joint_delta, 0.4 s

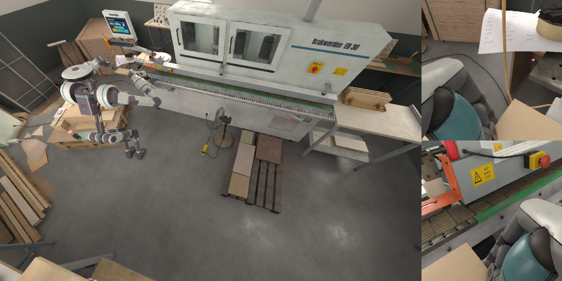R joints 72 38 -34 125 12 -102 112, 769 -201 954, 57 33 -75, 49 -87 -1, 0, tips 30 55 100, 25 62 154, 9 55 93. L joints 97 50 -54 103 48 -83 96, 856 254 957, 21 -42 -88, -74 -66 14, 0, tips 30 -55 100, 25 -67 156, 9 -55 93. Torso joints 353. Base. Camera -951 -1356 2154, 54 5 -84, 12 -99 1

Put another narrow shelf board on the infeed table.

R547469491350507610457500t500500500i508464480 L540388477332480548439500t499501500i508540480 T501 B500500500
